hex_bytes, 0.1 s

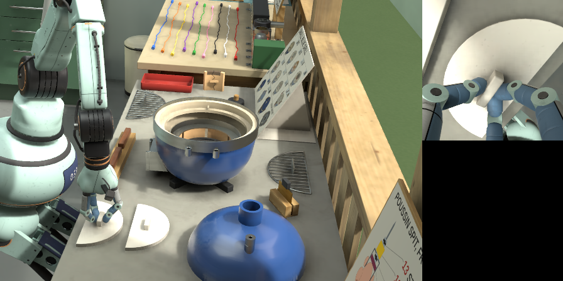R -226 877 1264, 0 100 0, -100 0 5, 6, tips 0 -15 145, 5 7 141, -6 7 142. Base. Camera 901, 3 46 89, 100 -6 0

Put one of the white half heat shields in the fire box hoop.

7F280076F800800800D19800800800800800800800800800800800800
